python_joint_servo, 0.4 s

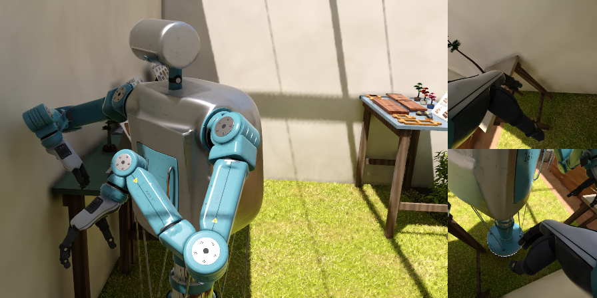R joints 43 66 -34 134 106 -100 -18, 242 -263 155, -39 -32 -86, -5 94 -33, 40, tips 15 19 124, 21 75 126, 4 74 125. L joints 47 28 -55 139 20 -115 67, 395 109 121, 0 0 -100, -100 0 0, 96, tips 15 12 123, 21 -106 124, 4 -106 125. Torso joints 300. Base. Camera 802 998 678, -65 -70 -30, -74 67 4
right.servo_j([0.754, 1.149, -0.599, 2.346, 1.852, -1.754, -0.316])
right.gripper.move(0.040)
right.move_thumb(0.015, 0.019, 0.124)
right.move_index(0.021, 0.075, 0.126)
right.move_middle(0.004, 0.074, 0.125)
left.servo_j([0.817, 0.495, -0.965, 2.418, 0.343, -1.999, 1.165])
left.gripper.move(0.096)
left.move_thumb(0.015, 0.012, 0.123)
left.move_index(0.021, -0.106, 0.124)
left.move_middle(0.004, -0.106, 0.125)
torso.move(0.300)
base.move(0.000, 0.000, 0.000)

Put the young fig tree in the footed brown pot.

right.servo_j([0.569, 1.494, -0.568, 2.355, 1.974, -1.777, -0.697])
right.gripper.move(0.036)
right.move_thumb(0.015, 0.022, 0.124)
right.move_index(0.021, 0.071, 0.126)
right.move_middle(0.004, 0.072, 0.125)
